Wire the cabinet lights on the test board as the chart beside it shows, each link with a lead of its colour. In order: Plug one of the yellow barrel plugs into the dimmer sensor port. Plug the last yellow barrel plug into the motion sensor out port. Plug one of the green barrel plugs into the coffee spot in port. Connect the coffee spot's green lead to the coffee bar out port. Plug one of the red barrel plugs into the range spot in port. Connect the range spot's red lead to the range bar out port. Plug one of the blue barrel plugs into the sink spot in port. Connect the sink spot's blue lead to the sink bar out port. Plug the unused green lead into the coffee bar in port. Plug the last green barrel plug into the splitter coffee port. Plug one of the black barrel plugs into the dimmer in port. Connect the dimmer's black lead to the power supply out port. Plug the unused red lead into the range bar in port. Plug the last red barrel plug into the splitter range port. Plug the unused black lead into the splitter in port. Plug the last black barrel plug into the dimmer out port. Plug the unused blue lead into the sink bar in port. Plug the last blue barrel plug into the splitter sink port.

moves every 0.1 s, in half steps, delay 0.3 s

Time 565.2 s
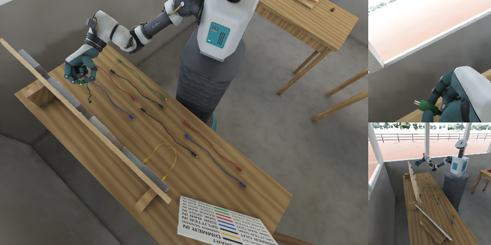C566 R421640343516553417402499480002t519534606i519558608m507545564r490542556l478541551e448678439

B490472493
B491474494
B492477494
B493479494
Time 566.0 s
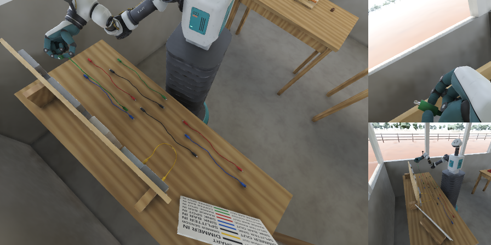C566 R400639367513553416401499485002t519534606i519558608m507545564r490542556l478541551e431678460

B498494499
B499496499
hold
hold
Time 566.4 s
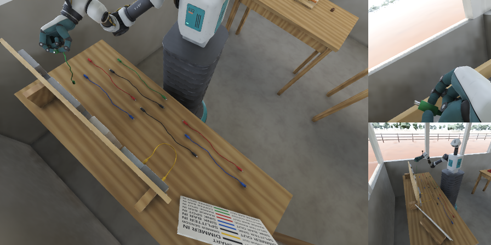C566 R395639371512553416401499485002t519534606i519558608m507545564r490542556l478541551e428678464

hold
hold
hold
hold
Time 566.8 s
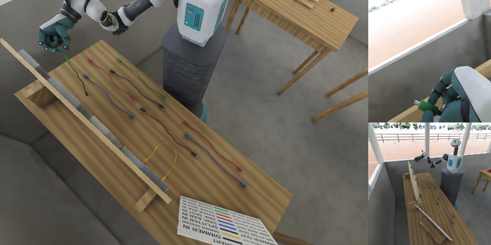C566 R395639372512553416401499485002t519534606i519558608m507545564r490542556l478541551e428678465

R504504500
R503514498503502501500
R505530497503504501500
R507546496504506500500
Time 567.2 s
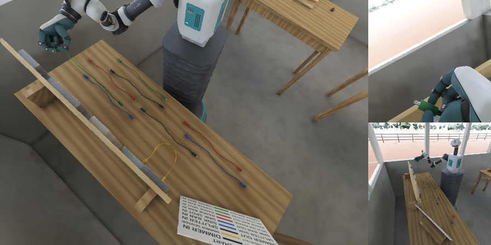C566 R395640372512553416401499486002t519534606i519558608m507545564r490542556l478541551e428678465

R505560497507508500500
R502570499507510500500
R496574505509514499500
R490578514513516499500
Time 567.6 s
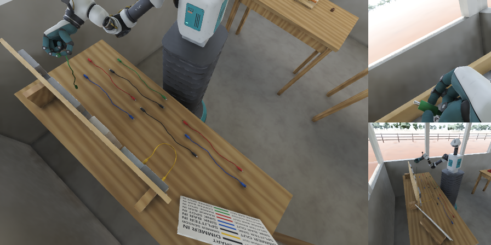C566 R395648371509556417401500489002t519534606i519558608m507545564r490542556l478541551e434685464

R480580522516520499500
R473584529517524497500
R468584532518526496500
R465584534518528496500
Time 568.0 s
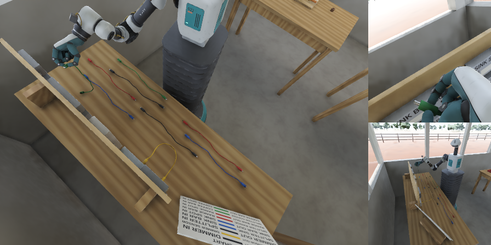C566 R392666374501562422400501500002t519534606i519558608m507545564r490542556l478541551e443693465

R466586536519528493500
R466586536519526493500i501495497
R463586535519528493500t500502499
R463584535518528491500
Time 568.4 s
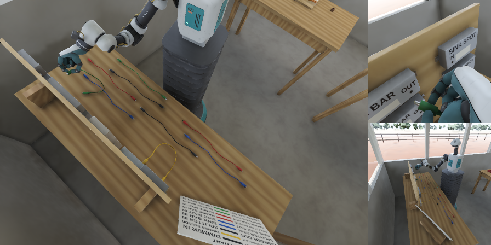C566 R384685381489572432402503520002t519534606i519558608m507545564r490542556l478541551e448697467

R463586535517526489500m500500499
R463584535515526490500
R463586535515526490500
R465582534516526488500t500503499
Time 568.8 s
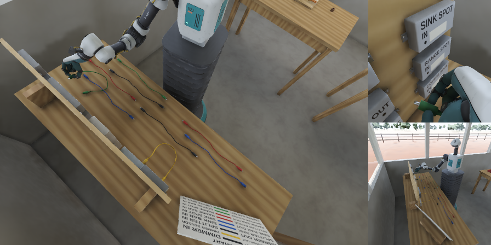C566 R376705389482582445408506539002t519534606i519558608m507545564r490542556l478541551e450698466

R467576530514524489500
R472564527511520491500t500504498i501494497
R479544520507514493500t500505497i501493496
R489524512504510495500t500506497i501492496
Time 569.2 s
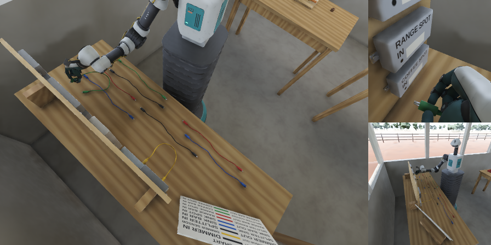C566 R367725397480589459418508557002t519534606i519558608m507545563r490542556l478541551e450698461

R497510507t500505498i501494497l500501499
Rt500502499i501496498
hold
Rl501499500
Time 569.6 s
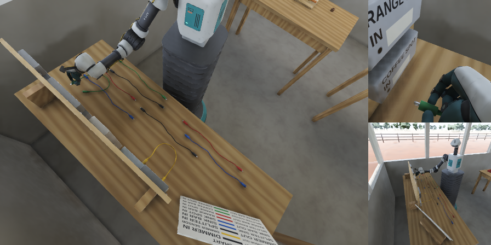C566 R363734401481592465424509565002t518534606i519557607m507545563r490542556l478541551e449697458

Rm500500501l501499501
hold
R501496502
hold
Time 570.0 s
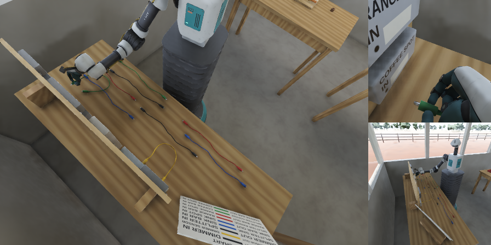C566 R363734401481592465424509565002t518534606i519557608m507545563r490543556l478542551e449697458

R501494502
hold
hold
hold
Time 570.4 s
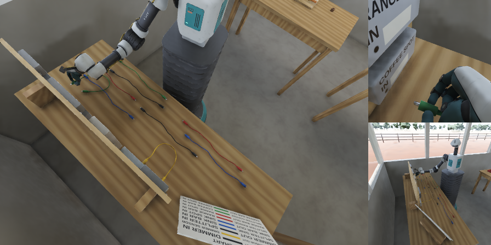C566 R362734402481592465424509565002t518534606i519557608m507545564r490543556l478541551e449697458

R498496497t500503498
R495496492m500500499
R489498483
R484498477l500500499
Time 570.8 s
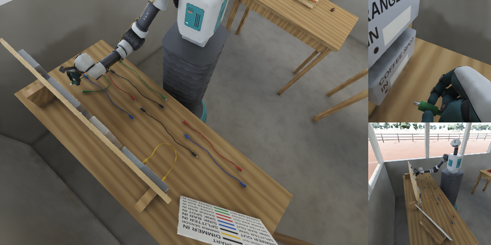C566 R362734401481592465424509565002t518534606i519557608m507545564r490543556l478541551e449696458

R479496473
R478496472
R482496476
R488494481
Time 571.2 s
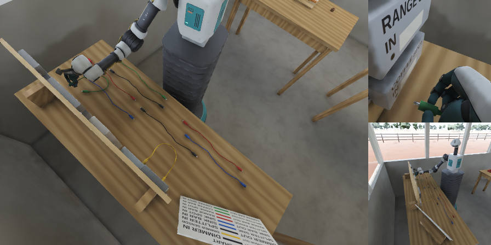C566 R358734397481592465424509565002t518534606i519557608m507545563r490543556l478541551e447694451

R493494488501502502500
R495496492
R499496494498502501500
R500496496t502504498i501494497
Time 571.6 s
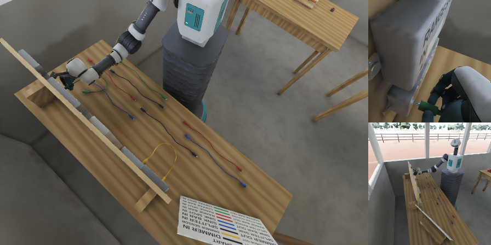C566 R354734392481592466425508565002t518534606i519558608m507545563r490543556l478541551e446690444

R500494496t502505498i501493496
Rt502506497i501492495
Rt502507497i501491495
Rt502509496i502490495
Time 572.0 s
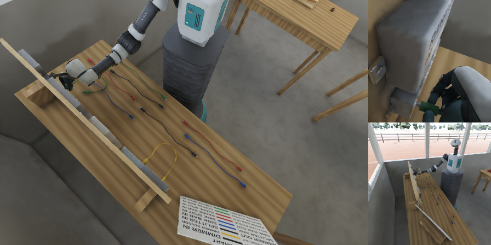C566 R354734392480592466425509566002t518534606i519558608m507545563r490543556l478541551e445689443

hold
hold
R500496496500502500500t503516492i503484490m500500501l501500501
R497494492500504500500t504521487i504480485
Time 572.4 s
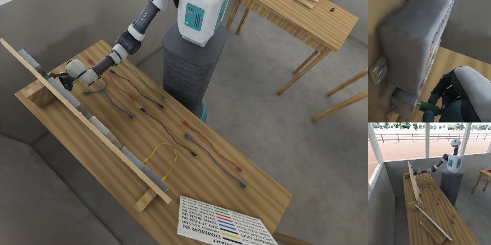C566 R354734392480592466425509566002t518534606i519557607m507545563r490543556l478541551e445689443

R496494486500508500500t504522487i504479485
R492494484500512500500t504523486i505478485m500500499
R491494482500512500500
R491494482500508500500
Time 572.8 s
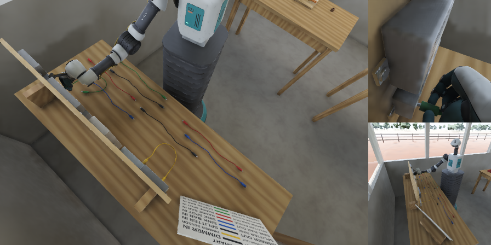C566 R354734391479592467428509569001t517535605i519557607m507545564r490543556l478541551e445688441

R492496484500506500500
hold
hold
R494498487
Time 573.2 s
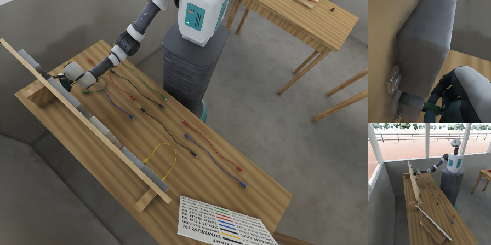C566 R353734390477592469433509574001t515535606i518557608m507545563r490543556l478541551e444685436

R495498492498494501500
R498498497498486501500
R501498502498484501500
R503496505500486500500
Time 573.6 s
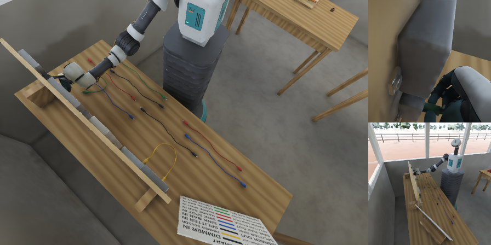C566 R353734390477592468432509573001t515535606i518557608m507545563r490543556l478541551e444685437

R506496506500490500500
R506496506500494500500t503523485
Rt501520488i504482487r500501499l500501499
Rt500515491i503485491m500501499
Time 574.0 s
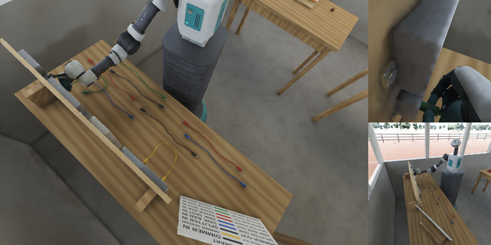C566 R353734391480592465425509565001t518535606i519556608m507545563r490543556l478541551e445689442

Rt501517490i504484490
Rt501519488i504482487
Rt502521486i505480485m500500501
Rt502523484i505478483
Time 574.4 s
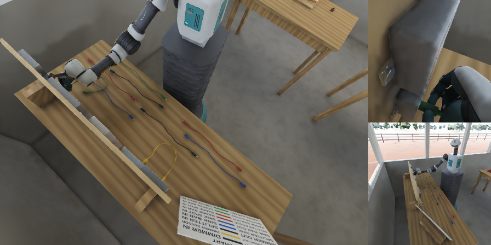C566 R353734391481592465424509565001t518534606i519556608m507546562r490543556l478542550e445689443

R503496501
Rt501517490i504484490
R500496500t500505498i501495498
Rt500498500i500501500m500500499
Rt500496501i499503500
Rt500494501i499506499m500500501r500500501
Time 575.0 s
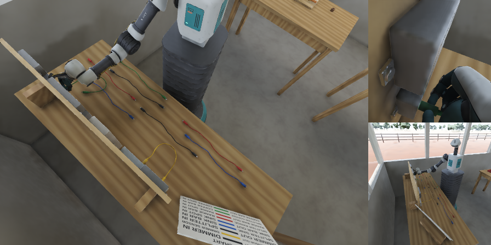C566 R353734391481592465424509565001t518535606i518556608m507546563r490543556l478542550e445689442

R503498501t500491501i499510499m500499505r500499502l500499501
Ri499508499m500498507r500498506l500499504
Rt500499499i500503500m500498507r500499504l501497507
R504494502t500503499m500499507r500498506l501499504
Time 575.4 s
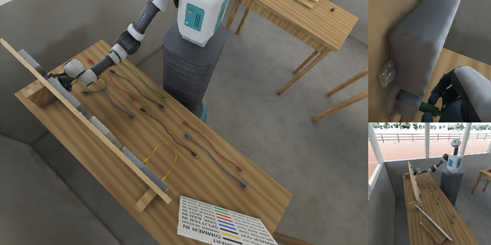C566 R353734391481592465424509565009t518529607i518561608m507545563r490543556l478542550e445688442

R505490504r500499505
R507482507r500498503l500500502
R511472514498498501500r500500502
R516466523499494503500m500500501r500500502
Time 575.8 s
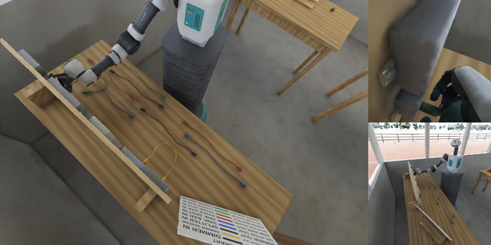C566 R353734391481592465424509565013t518526607i518566608m507543572r490541562l478540556e445689443

R529466536499486506500l500500501
R541470547495480508500l501500501
R547478553494476509500
R546484547495476508500
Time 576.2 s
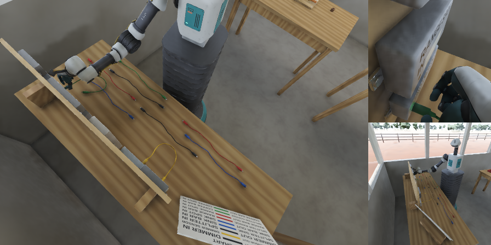C566 R355729395481591464422508562012t518528607i518566608m507543574r490540566l478540558e446693453

R536490534496482505500l500499501
R523494518498488504500
R511496507
hold
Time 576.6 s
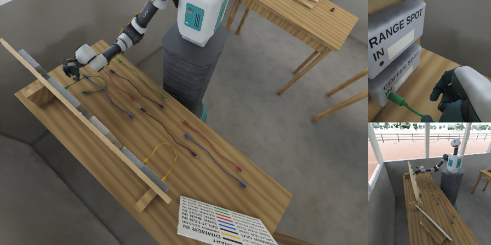C566 R365725405482589458412505548012t518528607i518566608m507543574r490540566l479540559e447696476

hold
hold
R509500499500496500500
R518504498500492500500
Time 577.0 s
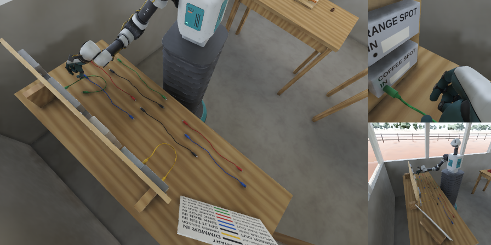C566 R367725406482588457411504545012t518528607i518566608m507543574r490540567l478539560e447696479

R532510499501484502500
R544516499501478502500
R558524499503472501500
R564526498503468501500
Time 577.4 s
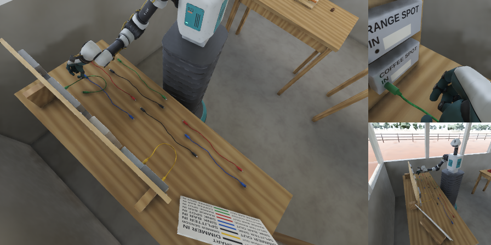C566 R369726406484588456409504541012t518528607i518566608m507543574r490540567l478539560e449697482

R566528497502468503500
R563526496502468503500
R559524496503470501500
R550520497501476502500
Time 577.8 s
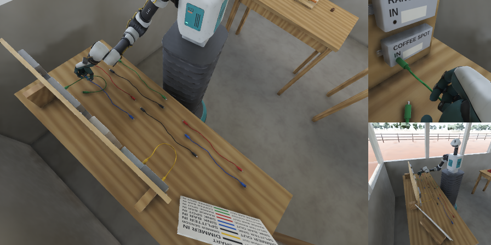C566 R382731406492589455402502521012t518528607i518566608m507543574r490540567l478539560e455699490

R537514498501482502500
R522508498500488500500
R511502498
hold
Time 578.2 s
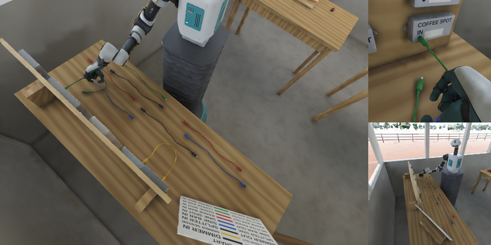C566 R394737405500590456400500501012t518528607i518566608m507543574r490540567l478539560e461700496

hold
hold
hold
hold
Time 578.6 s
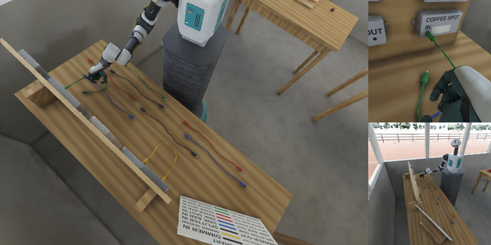C566 R395738405501590456400500497012t518528607i518566608m507543574r490540567l478539560e462700497

R501498497
hold
R501498497
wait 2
B501501500
B506508500
B515519501
B524529502
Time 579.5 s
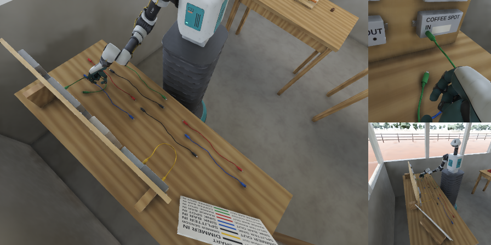C566 R395738405502590456400500497012t518528607i518566608m507543574r490540567l478539560e462700496

B526533502
B522528502
B513516501
hold
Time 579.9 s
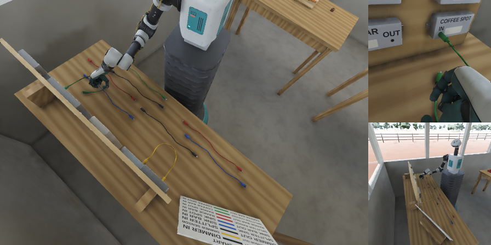C566 R402738391502590456400500497012t518528607i518566608m507543574r490540567l478539560e468701482

hold
hold
hold
hold
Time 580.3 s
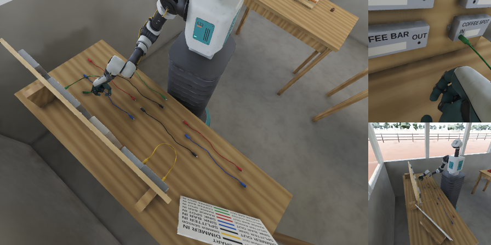C566 R404738387502590456400500497012t518528607i518566608m507543574r490540567l478539560e469700479

hold
hold
hold
hold
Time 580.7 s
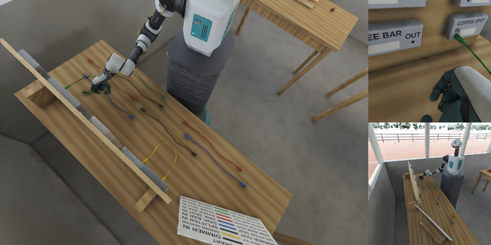C566 R404738387502590456400500497012t518528607i518566608m507543574r490540567l478539560e470700478

hold
R502496499500504500500
R499496498500508500500
R493496500500516500500
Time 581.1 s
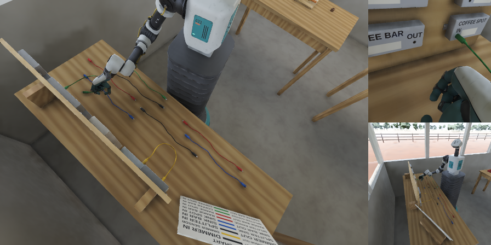C566 R403738387502590456400500497012t518528607i518566608m507543574r490540567l478539560e469700478

R488498503500524500500
R486498504501532502500
R484498505501536502500
R484496505500536500500
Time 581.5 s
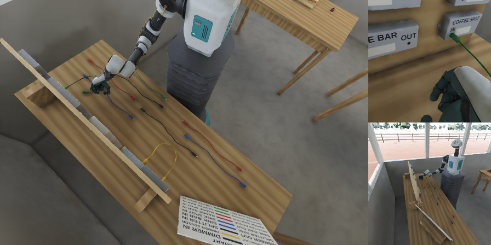C566 R402738387497589455400501508012t518528607i518566608m507543574r490540567l478539560e471702475

R483498506500536500500
R482498504500536500500
R482498504503536501500
R484498505503536501500
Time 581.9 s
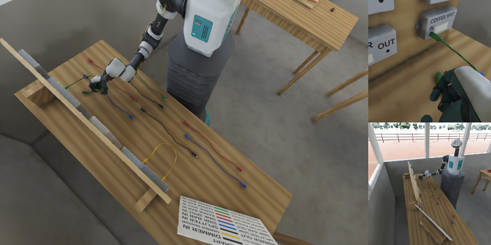C566 R397738389485589458406500534012t518528607i518566608m507543574r490540567l478539560e473705467

R483496503500536500500
R483496503500536500500
R482498504500536500500
R483498506500536500500
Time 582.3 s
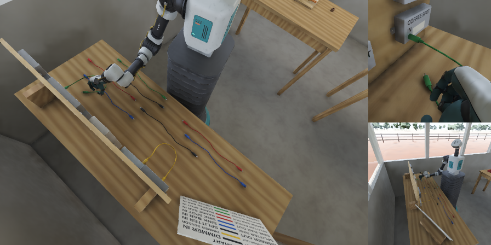C566 R393738390474590464419500558012t518528607i518566608m507543574r490540567l478539560e474706457

R483496506500536500500
R483496503501536502500
R483498503503536501500
R482496504502536499500
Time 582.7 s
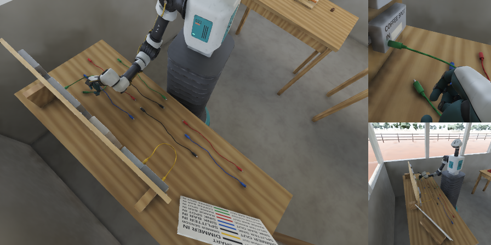C566 R388738392466590472438501578012t518528607i518566608m507543574r490540567l478539560e471705447

R482496504500536500500
R482496504500536500500
R483498506500536500500
R484496505500532500500
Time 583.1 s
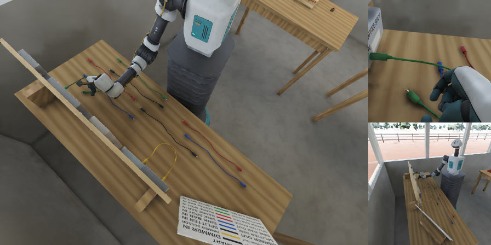C566 R383738393459590483461500592012t518528607i518566608m507543574r490540567l478539560e467702437

R486496504500528500500
R490494504500520500500
R497496502500512500500
hold
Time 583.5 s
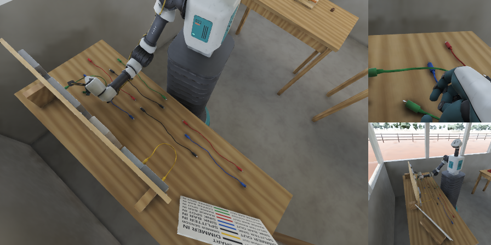C566 R379738394457590493484500599012t518528607i518566608m507543574r490540567l478539560e462696428

R503496501
hold
hold
hold
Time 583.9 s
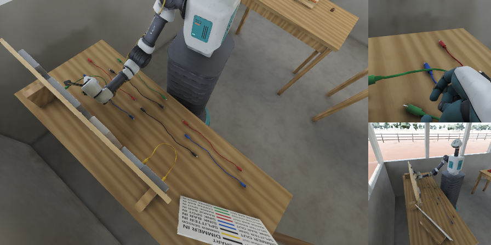C566 R378738395456590495490500599012t518528607i518566608m507543574r490540567l478539560e461695425

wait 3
R499500503500502500500
R494508506
R486518508500504500500
R483528510500504500500
R480534510500504500500
R482536509500504500500
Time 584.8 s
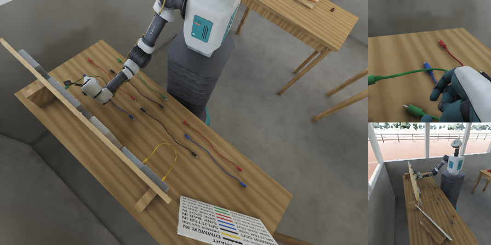C566 R377740395457590496491500600012t518528607i518566608m507543574r490540567l478539560e460694425

R489530505
R496526505
R502522503
R503516501
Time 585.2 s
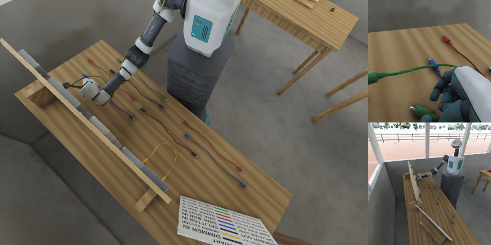C566 R373748397457590498494500600012t518528607i518566608m507543574r490540567l478539560e457690420

R503510501
R503504501
R503500501
R503500501500502500500t499499500
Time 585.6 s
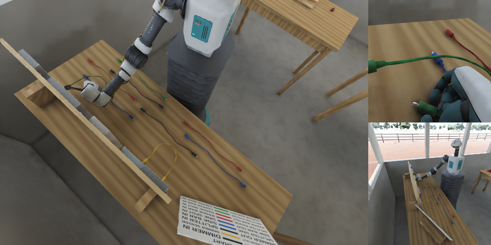C566 R372753398457590498494500600012t518528607i518566608m507543574r490540567l478539560e457688418

hold
R504500502500500500500i499500500
Rt499499501
hold
